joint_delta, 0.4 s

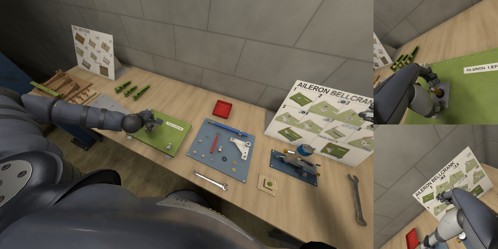R joints -10 58 44 131 -110 75 -81, 462 -384 359, 58 69 -43, 63 -72 -29, 96, tips 15 -12 123, 21 106 124, 4 106 125, -13 107 122, -28 104 102. L joints 81 72 -122 127 12 -65 109, 436 324 38, 9 1 -100, -93 -35 -9, 39, tips 15 -20 124, 24 -75 125, 6 -74 125, -10 -40 62, -22 -39 56. Torso joints 760. Base. Head 17 56. Camera 118 21 612, 54 16 -83, 29 -96 0

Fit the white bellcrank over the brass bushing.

R500500501500500500500500 L512509507515516491485501t500501500i500500500m500500500r500500503l500501504 B500500500
